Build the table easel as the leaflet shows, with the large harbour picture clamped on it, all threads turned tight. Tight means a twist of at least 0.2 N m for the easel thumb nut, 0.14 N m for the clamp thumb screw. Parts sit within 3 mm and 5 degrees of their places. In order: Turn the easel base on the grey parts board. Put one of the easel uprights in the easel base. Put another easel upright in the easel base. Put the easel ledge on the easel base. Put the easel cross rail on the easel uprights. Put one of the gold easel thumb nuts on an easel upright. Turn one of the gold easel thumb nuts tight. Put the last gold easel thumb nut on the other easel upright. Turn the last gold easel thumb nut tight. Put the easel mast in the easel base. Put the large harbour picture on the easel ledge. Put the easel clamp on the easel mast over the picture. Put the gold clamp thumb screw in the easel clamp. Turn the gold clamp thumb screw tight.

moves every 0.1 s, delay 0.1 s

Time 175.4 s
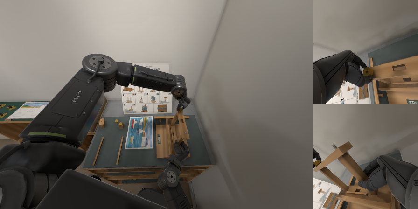C548 R534644311492523597598520503015t513523605i516550606m503551605r489551602l477546592e545629201 L537617350477597499409478464009t514475604i512443605m505463554r492467549l482467545e456548325 E517546

L500499499490545498500m500499499r500499499l500499499e507526501
L499499499490545499500
L500499499490544499500
L500499498492536499500
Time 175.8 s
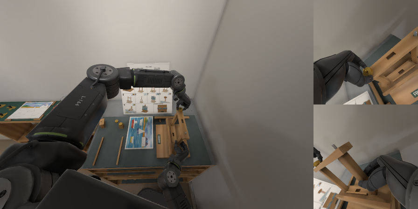C548 R534644311492523597598520503015t512523605i516550606m503551605r489551602l477546592e545629201 L537617350477597499404478517010t514475604i512443605m505462553r492466548l482466544e460556325 E517546

L500499498494526499500t500484495i503516495r500499499l500499499
Lt500494499i501506499r500500499l500499500
L500499498500503500500t500501500i500499500r500501500l500501500
L500499499504483500500t500501500i500499500r500501501l500501501
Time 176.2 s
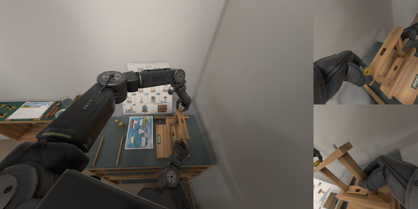C548 R534644311492523597598521503015t512523605i516550606m503551605r489551602l477546592e545629201 L537617350478598499410480539011t514476604i512443605m505462553r492465548l482465543e464559324 E517546

Re500501501 L499499499509464501500t500501500i500498500e477480503
L499499499512448501500t500502500i500498500
L499499498514441500500t500506500i500496500m500500501r500500501
L500499497514438499500i500496500m500501505r500500502l501501502
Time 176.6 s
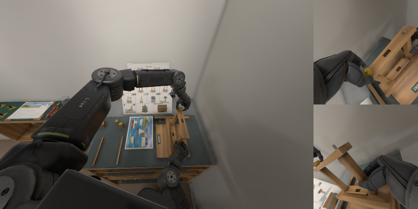C548 R534644311492523597598520503015t512523605i516550606m503551605r489551602l477546592e545629201 L537617350476597500403476494016t513480604i512439605m505462553r492466549l482466544e458551325 E517546

L501499497514437498500m500500505r500499504l501501504e510459495
L502499498514437498500t499502500m500500505r500500504
L502498499515439499500t499497500i500504500m500500506r499500505l500500504e528481494
L501498500513448499500t499495500i500506500e525499497
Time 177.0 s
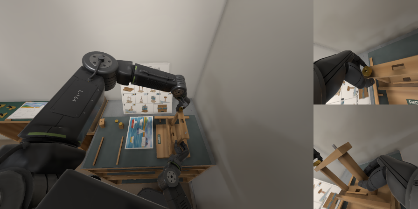C548 R534644312492523597598520503015t512523605i516550606m503551605r489551602l477546592e545629201 L537617350477597498423481439021t513484604i512436605m505463559r492466553l482468548e461540324 E517546

L501498500511459499500t500495500e519510499
L500499499507475499500t500496500i500506500
L500499499504487500500t500496500i500506500
Li500504500
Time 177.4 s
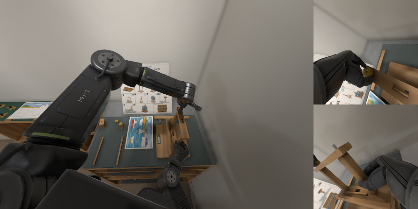C548 R534644312492523597598521503015t512523605i516550606m503551605r489551602l477546592e545629201 L537617350478598500455490411013t513478604i512442606m505463563r491466555l482467550e466543323 E517546

Lt501496499i501506498m500500499
Lt501488497i502514496m500500497r500500498l500499498
Lt503480493i504521492l501500498
L499499498499502500500t503478492i504521492m500500497r500500497l501500498
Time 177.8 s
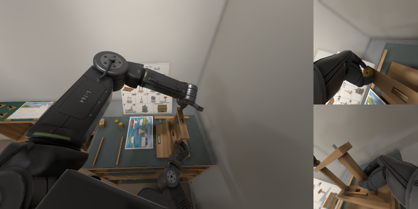C548 R534644311492523597598520503015t512523605i516550606m503551605r489551602l477546592e545629201 L537617350478598500458490410010t513477604i513445605m505463560r491466554l482467549e466543323 E517546

L499499498497513500500t502477492i503522492m500500497l501500498
L499499498494526500500r500500498
L499499499491536500500m500500497r500500498l500500498
Rt501523492i501486495m501495498 L499499499490542500500t502478492r500500498l500500498
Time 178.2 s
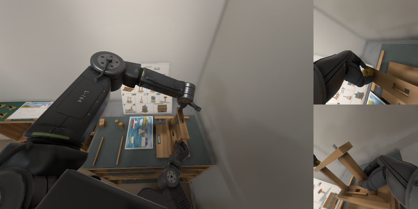C548 R534644311492523597598521503015t512523605i516550606m503551605r489551602l477546592e545629201 L537617350477597499440486421010t513476604i512445605m505463557r491466552l482467546e462544324 E517546

L499499499490544499500
L499499499490544499500m500500498r500499498l500499498
Ri499488495 L500500499490544499500
L500500499490544499500
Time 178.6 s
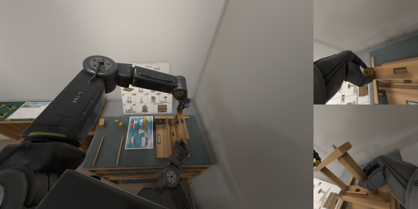C548 R534644311492523597598521503015t512523605i519550606m504551605r489551602l477546592e545629201 L537617350477597499412479458010t513476604i512444605m506463555r492466549l482466544e457548325 E517546

L500500499490545499500i504523491m500499498r500499498l500499499
L499499499490545499500e508524500
L500500499490545499500
L500499498490543498500
